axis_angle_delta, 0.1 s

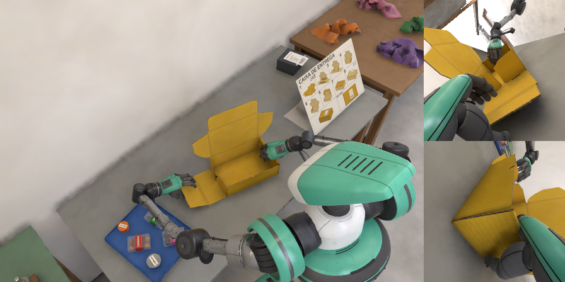R 524 -94 25, 54 9 -84, 5 99 14, 5, tips 16 35 124, 21 55 124, 4 57 124, -12 58 122, -27 62 109. L 535 303 41, 1 -50 -87, 1 87 -50, 63, tips 15 -8 124, 21 -86 125, 4 -86 125, -13 -86 122, -27 -85 110. Base. Camera -263 486 1378, 58 -23 -78, -46 -89 -7

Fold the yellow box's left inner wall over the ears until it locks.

right position: -0.1 -0.1 -0.7; rotation: -0.09 -0.97 0.23 1.0; gripper: 0.0; thumb: 0.0 1.6 -0.6; index: 0.0 -0.7 -0.3; middle: 0.0 -0.2 -0.1; ring: 0.0 -0.4 -0.1; little: 0.0 0.0 0.0
left position: 0.0 -2.1 1.3; rotation: 0.85 0.46 0.26 0.1; gripper: 6.3; thumb: 0.0 0.0 0.0; index: 0.0 0.0 0.0; middle: 0.0 0.0 0.0; ring: 0.0 0.0 0.0; little: -0.1 -0.4 -0.1
base: 0.0 0.0 0.0
